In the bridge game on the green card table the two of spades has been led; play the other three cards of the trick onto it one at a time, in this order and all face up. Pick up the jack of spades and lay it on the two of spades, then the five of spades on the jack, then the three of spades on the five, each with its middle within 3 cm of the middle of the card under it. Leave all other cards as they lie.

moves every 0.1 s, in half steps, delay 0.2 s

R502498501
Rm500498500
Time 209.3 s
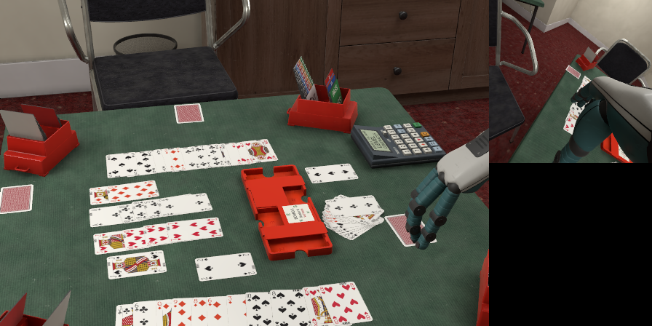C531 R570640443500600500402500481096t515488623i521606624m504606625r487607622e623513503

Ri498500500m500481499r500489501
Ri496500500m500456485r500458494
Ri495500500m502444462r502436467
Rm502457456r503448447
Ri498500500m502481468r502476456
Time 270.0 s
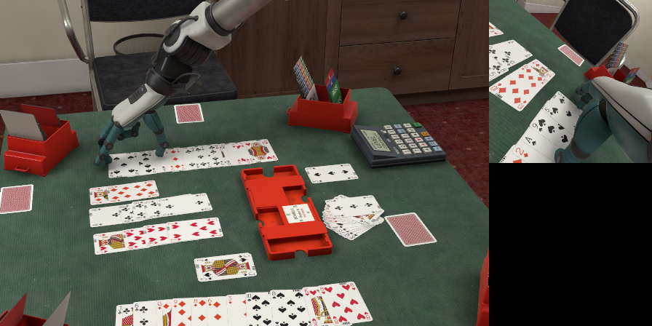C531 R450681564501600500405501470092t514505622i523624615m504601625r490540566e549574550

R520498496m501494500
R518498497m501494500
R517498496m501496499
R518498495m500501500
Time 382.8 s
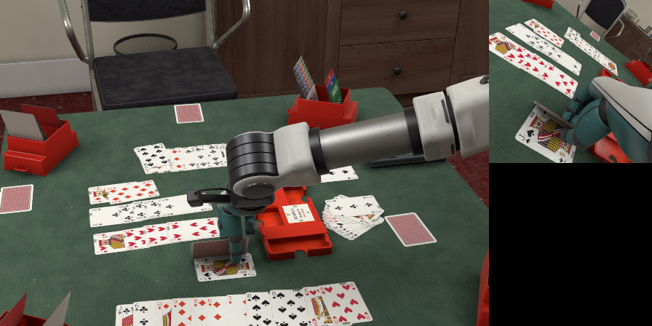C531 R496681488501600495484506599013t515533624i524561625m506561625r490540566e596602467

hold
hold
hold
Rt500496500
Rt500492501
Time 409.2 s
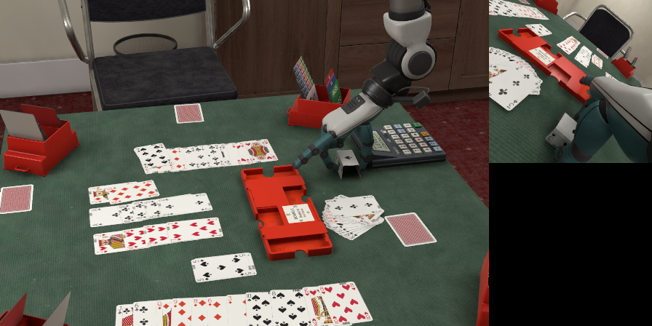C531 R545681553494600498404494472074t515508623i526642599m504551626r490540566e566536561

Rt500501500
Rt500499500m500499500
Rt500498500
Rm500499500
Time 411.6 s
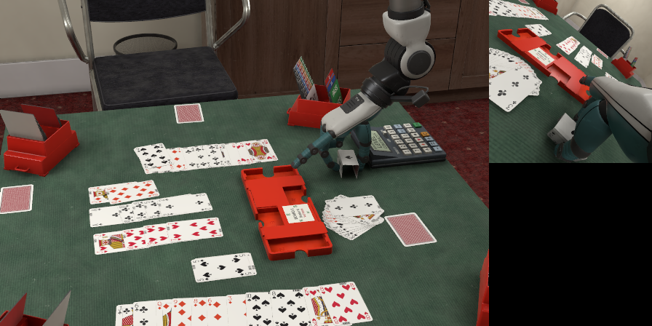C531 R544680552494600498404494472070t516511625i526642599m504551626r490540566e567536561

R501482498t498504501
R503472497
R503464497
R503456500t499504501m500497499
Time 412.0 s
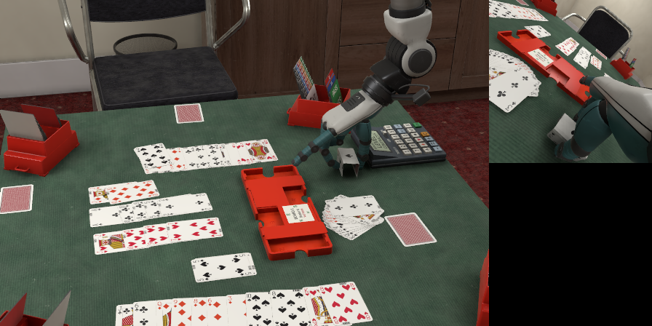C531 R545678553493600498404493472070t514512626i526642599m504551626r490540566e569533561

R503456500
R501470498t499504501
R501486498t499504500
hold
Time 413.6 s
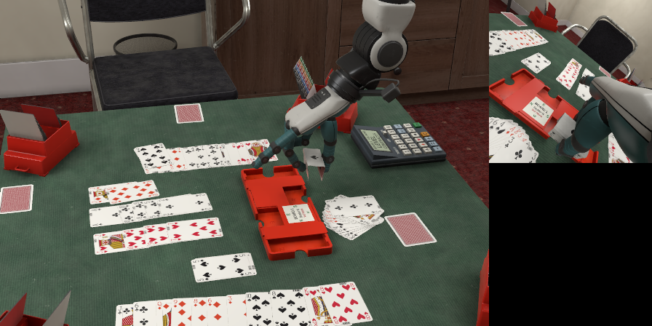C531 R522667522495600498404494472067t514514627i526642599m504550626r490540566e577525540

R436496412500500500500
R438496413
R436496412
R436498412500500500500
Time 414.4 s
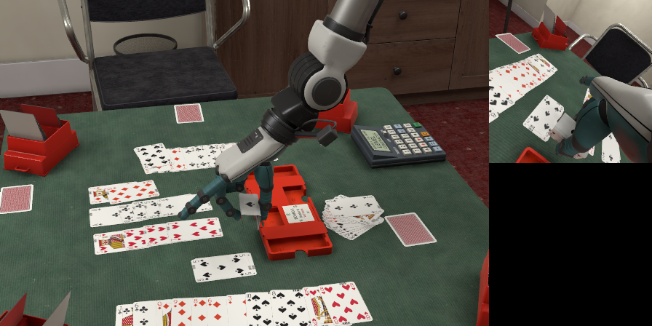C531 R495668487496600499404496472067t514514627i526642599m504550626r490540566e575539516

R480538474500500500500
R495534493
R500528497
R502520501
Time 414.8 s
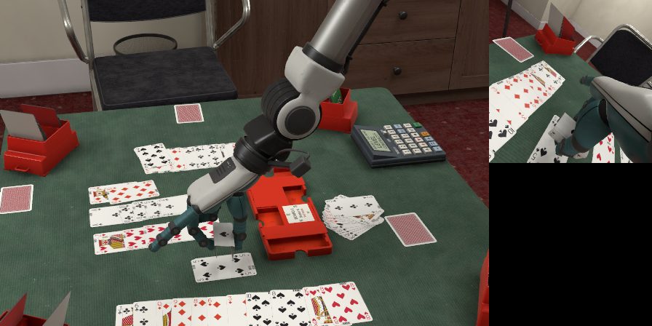C531 R489674480497600499404497472067t514514627i526642599m504550626r490540566e572548509

R502516501
hold
hold
hold
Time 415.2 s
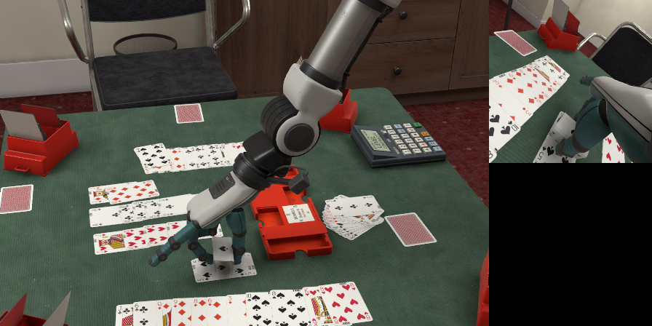C531 R489679479497600499404497472067t514514627i526642599m504550626r490540566e570551509

hold
hold
R502496501
hold
R502496501
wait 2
R503498500
R503500500
hold
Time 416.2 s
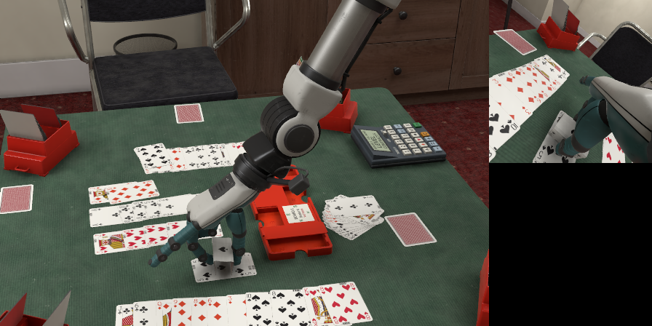C531 R489679480497600499404496472067t514514627i526642599m504550626r490540566e570551509

R500500500
R500498500
hold
Rt499498500m500508501
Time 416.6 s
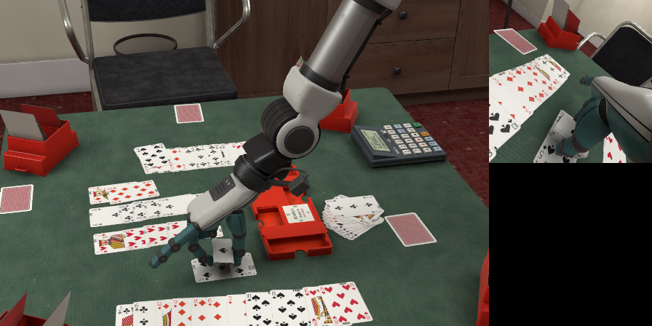C531 R489679480497600499404496472067t514514627i526642599m504550626r490540566e570551509

Rt498497500m500509500
Rt498497501m500510501
Rm500517504
Rt500504501m501520505
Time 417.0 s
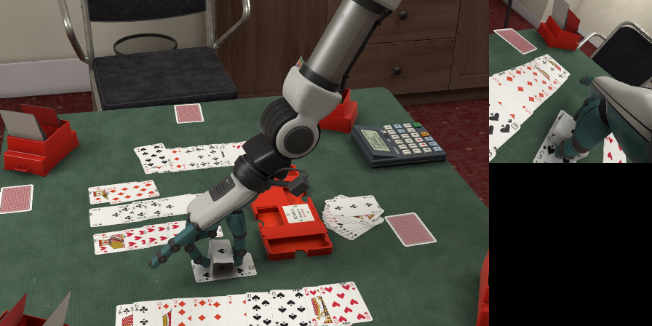C531 R489679480497600499404496472077t513509627i526642599m504561627r490540566e570551509

Rt501509500m502520503
Rt501510498m503520501
Rt500502497m502517499
Rt500500495m499515498
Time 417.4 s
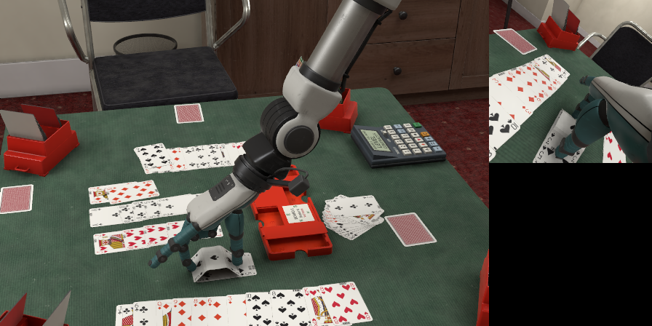C531 R489679480497600499404496472084t513517627i526642599m506589632r490540566e570551509

Rt499491499m498510496
Rt499487500m498508496
Rt498485501m499506496
Rt499488500m499504497
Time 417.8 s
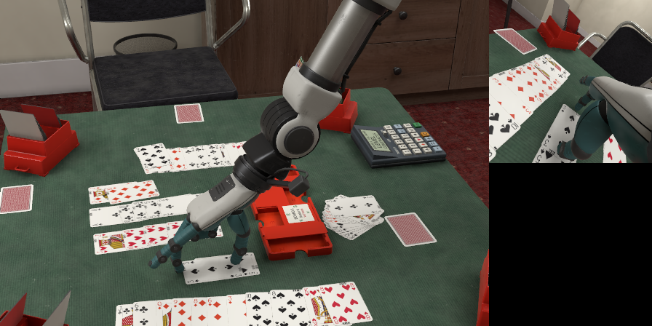C531 R489679480497600499404496472096t512506625i526642599m505602628r490540566e570551509

hold
R503492500t500496499
R503486500
R503474500
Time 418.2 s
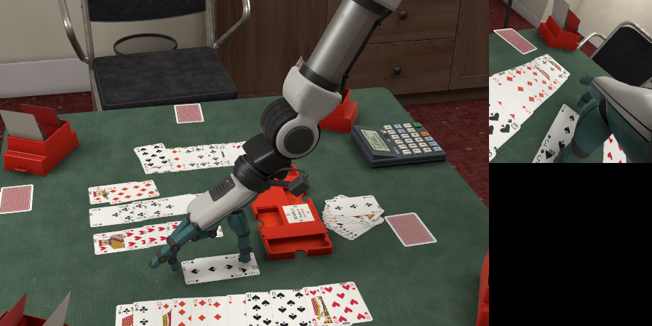C531 R489679480497600499404496472096t511497625i526642599m504605626r490540566e570551509

R504464501
R507448501
R509440502
R507456501
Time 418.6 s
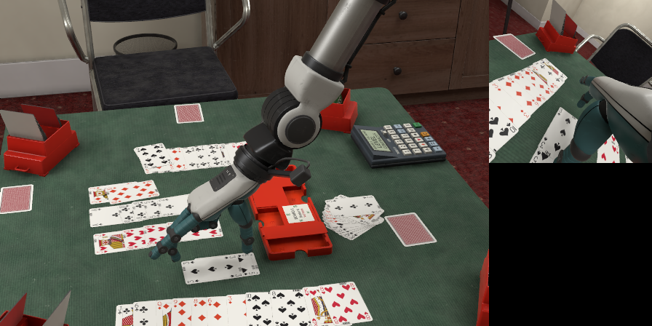C531 R490672480496600499404496472096t511496624i526642599m504605626r490540566e573546510

hold
hold
hold
hold
R510470501t504494500i496488511m500473496
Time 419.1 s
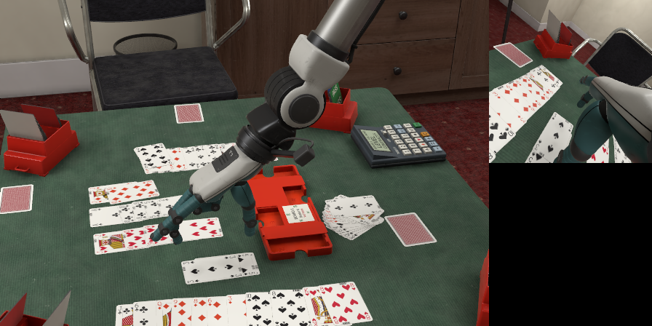C531 R490667480497600499404496472096t511496624i526642599m504605626r490540566e575542511

R519442503t504492499i489467523m502441466
R533418505m502443452
R547416510i494476513
R566424513
R579440513i500496502m500499493
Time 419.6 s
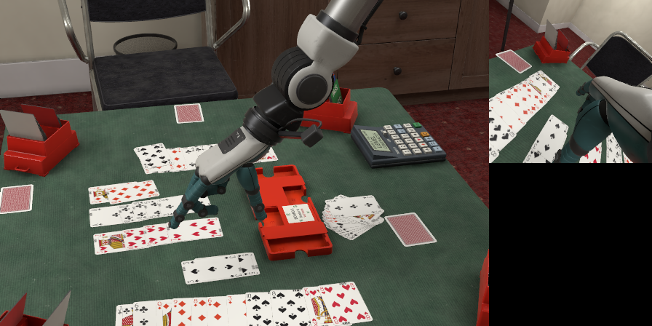C531 R495656481496600499404496472076t515488623i516612621m506546588r490540566e584531513

R575456515m500500496
R566468513
R550478510
R537482506
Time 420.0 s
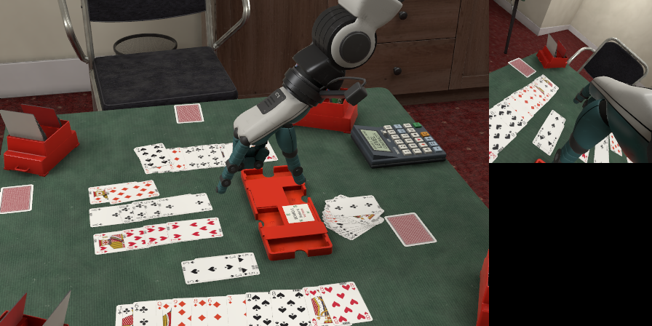C531 R510644484496600499404496472072t515488623i515606623m506543575r490540566e596519515

R521490503
hold
hold
hold
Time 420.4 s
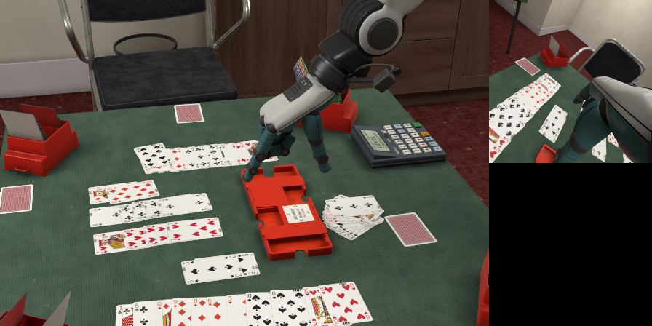C531 R516642485496600499404496472072t515488623i515606624m506543575r490540566e600516516

hold
hold
hold
hold
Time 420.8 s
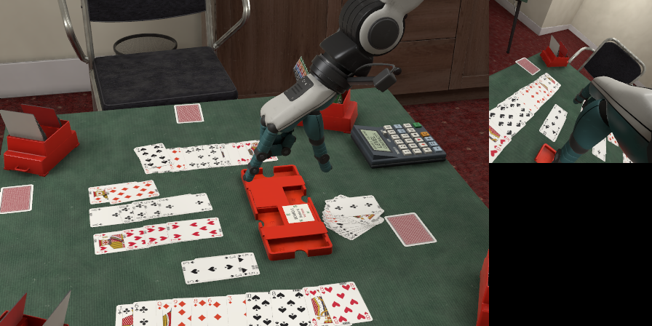C531 R516642485497600499404496472072t515488623i515606624m506543575r490540566e600516515

hold
hold
hold
hold
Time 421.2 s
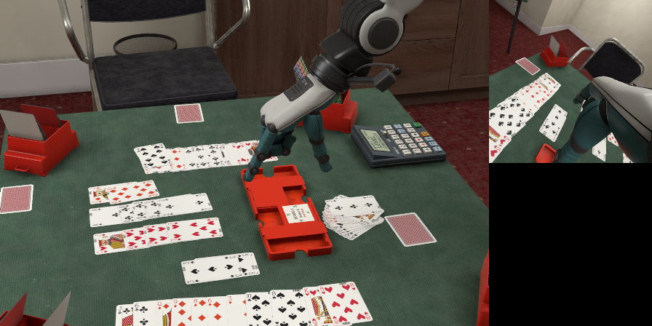C531 R516642485497600499404496472072t515488623i515606624m506543575r490540566e600516515

done
